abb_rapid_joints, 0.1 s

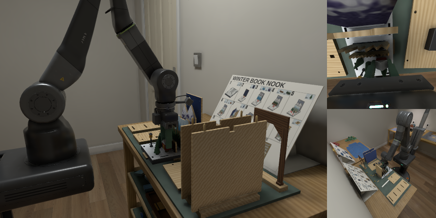R joints 1 37 110 0 32 0, 431 -71 61, 0 0 -100, -1 -100 0, 33. Torso joints 483. Base. Camera 143 -770 377, 36 90 -24, 92 -38 -3
MoveAbsJ [0.8,37.2,110.4,-0.1,32.4,0.0], vmax, fine, tool0;
g_MoveTo 32.6;
Set_torso [482.9];
Set_base [0.0,0.0,0.0];

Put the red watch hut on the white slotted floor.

MoveAbsJ [0.6,37.9,110.5,-0.1,31.6,0.1], vmax, fine, tool0;
g_MoveTo 0.3;
Set_base [-0.1,0.0,0.0];
